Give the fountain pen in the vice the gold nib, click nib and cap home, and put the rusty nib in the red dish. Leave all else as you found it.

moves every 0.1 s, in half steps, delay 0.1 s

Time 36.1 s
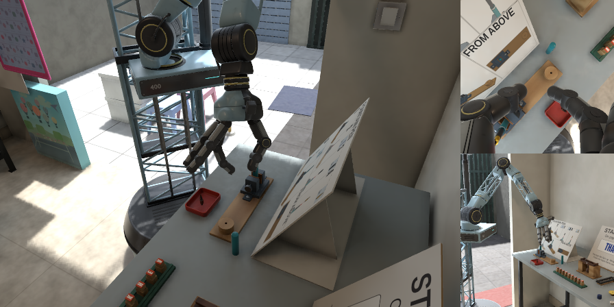C535 R504619402506591458404494472030t500472675i530622659m500526678r470624657e519482517

R472536428497472498500e522550412
R474542429498472496500e507546403
R477548431499476497500e489536401
R484550440498484499500e486534413
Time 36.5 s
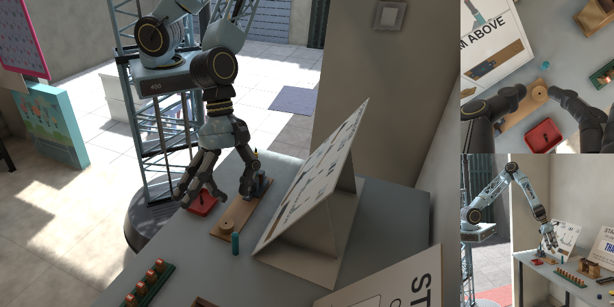C535 R499627387515590459412494454030t500472675i530622659m500526678r470624657e522492498

R492550452
R500542469
R503530483
hold
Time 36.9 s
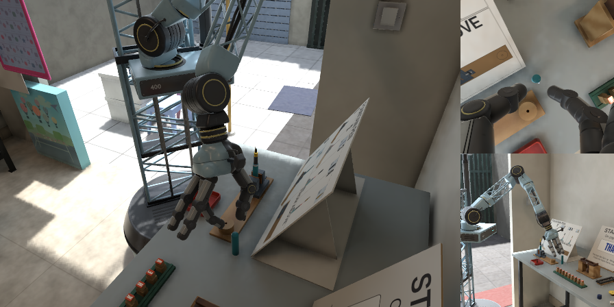C535 R498636379516590460413494451030t500472675i530622659m500526678r470624657e522498488

hold
hold
hold
R503514495
R506526487
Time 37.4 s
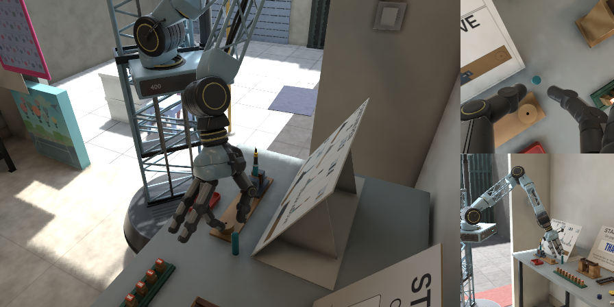C535 R499636379516590459413494451030t500472675i530622659m500526678r470624657e522499487

R508534484
R507534485
R505528489e512528484
R504518490
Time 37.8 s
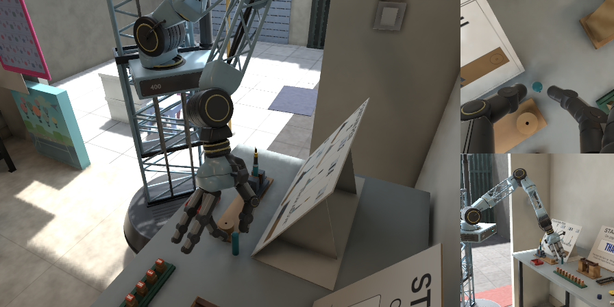C535 R500643376516590459413494451030t500472675i530622659m500526678r470624657e524505483

R502510497
hold
R500500500
hold
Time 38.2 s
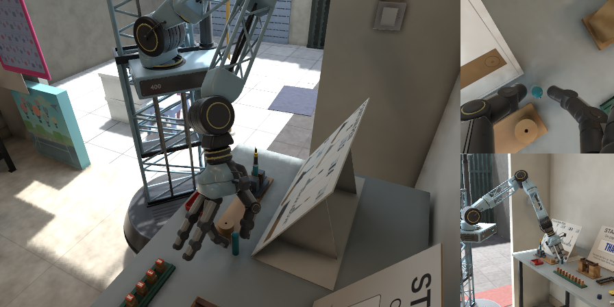C535 R501645375516590459413494451030t500472675i530622659m500526678r470624657e525506482

Rt500501500i500503497m500498500
Rt500504500m500495500
Rt500508500m500492500
Rt500510500i500503497m500490500
Rt500502500m500496499
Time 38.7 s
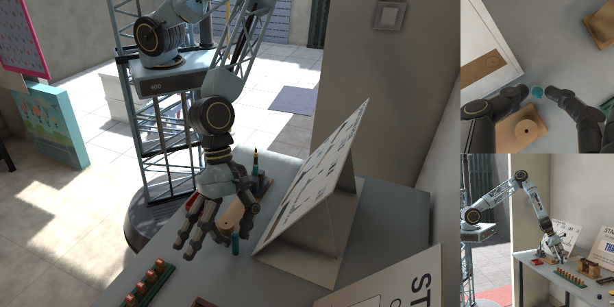C535 R501645375516590459413494451017t500478675i530621660m500519678r470624657e525506482

Rt500508497i500500499m500487495r500495504
Rt500514495i500497502m500478490r500493506
Rt500518492i500494505m500473487r500493506
Ri500494504m500475488r500492506
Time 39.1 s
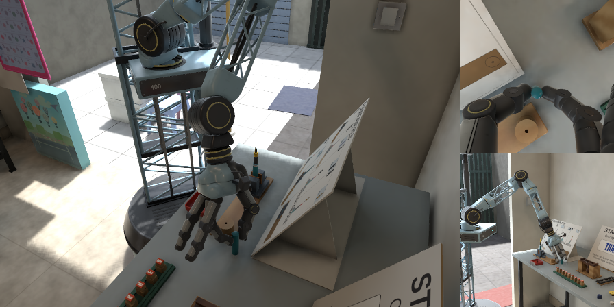C535 R501645375516590459413494451011t500481675i530614666m500515677r470619662e525506482

Rt500517493i500496503r500492506
Ri500496503r500492506
Ri500494504r500492505
Ri500497502r500492505
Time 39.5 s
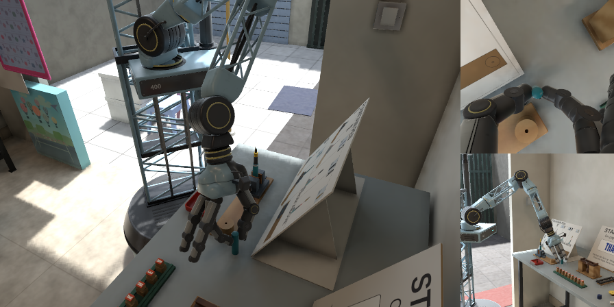C535 R501645375516590459413494451010t500481675i530609669m500515677r470610669e525506482

R500496500r500492505
R500484500i500499501r500492505
R499468502
R502450508
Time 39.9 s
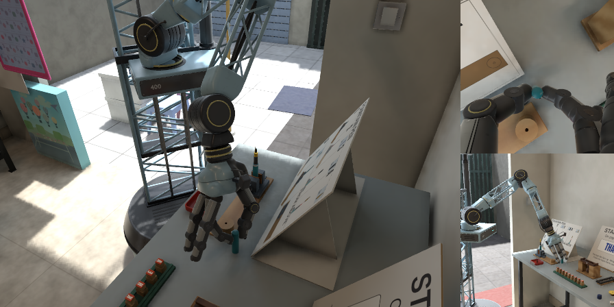C535 R501642375516590459413494451010t500481675i530607671m500515677r470600674e524504483

R506436516i500501499r500499500e489456540
R516426531e489446559
R523422545e486440574
R526424559i500497501r500497501e485438583
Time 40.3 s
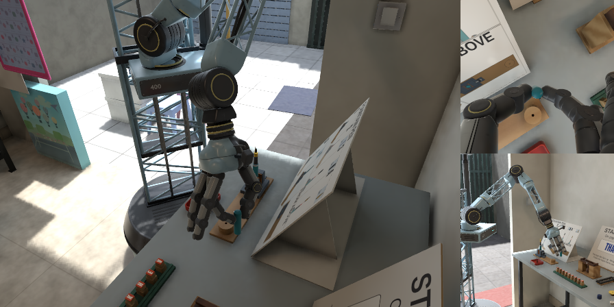C535 R504627382517590459413494451010t500481675i530607670m500515677r470599675e521492495

R529430566i500496503e485442587
R533436571i500495503r500496501e483446591
R533440571e483452594
R534444574i500501499e482458595
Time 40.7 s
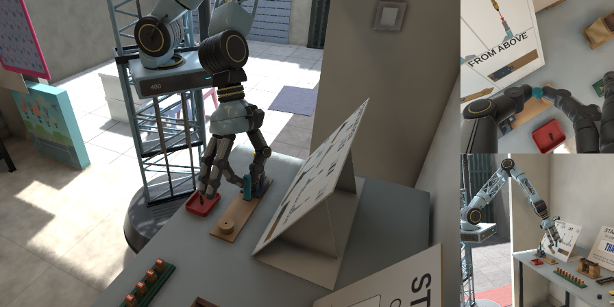C535 R510613396517589459413494452010t500481675i530602674m500515677r470594676e517481514

R535450576i500500499e482464595
R533458578i500499500e469460590
R534464581i500496502e443450575
R530476576i500495503e435450558
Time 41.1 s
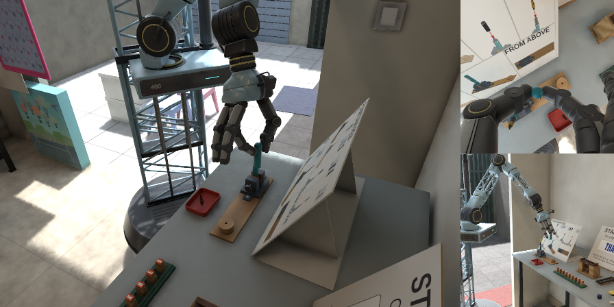C535 R517604412517590459413494451010t500481675i530601673m500515677r470594676e509471532

R525486568e458468552
R521500553e483488541
R516510538e497498527
R507508519e500500512
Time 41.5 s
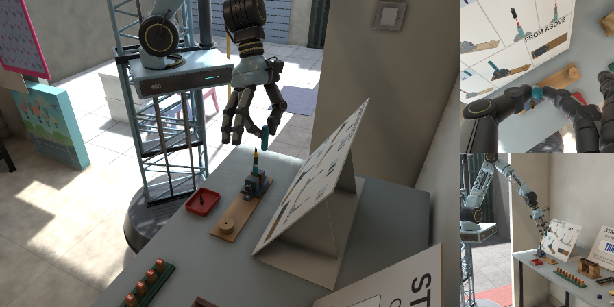C535 R521603424517590459413494451010t500481675i530597676m500515677r470594676e502467541

hold
R499500502
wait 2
R498500503
R496502507
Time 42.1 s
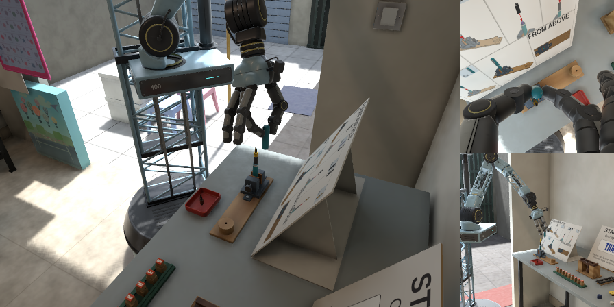C535 R521604425517590459413494451010t500481675i530597676m500515677r470594676e502467541

R492502509
R492502509
R492502509
R494502510
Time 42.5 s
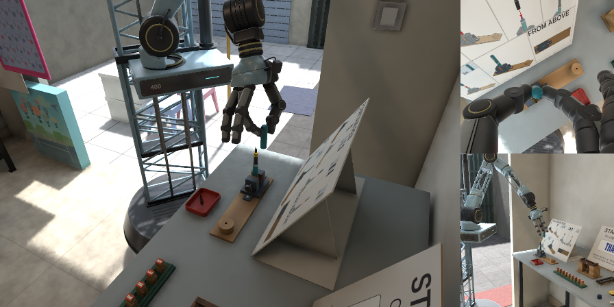C535 R520604427517590459413494451010t500481675i530597676m500515677r470594676e500465541

R494502510
R492502509
R492502509
R492502509
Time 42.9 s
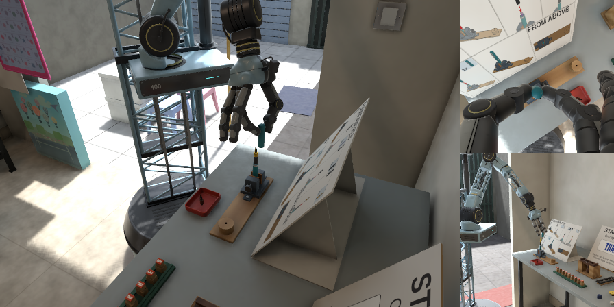C535 R518605429517590459413494451010t500481675i530597676m500515677r470594676e498464542

R494502510
R494502510
R492502509
R492502509
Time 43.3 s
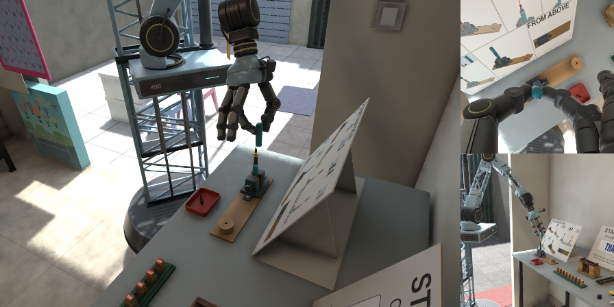C535 R517605431517590459413494451010t500481675i530597676m500515677r470594676e496463542

R493502507
R498506503
R499510502
R498512499
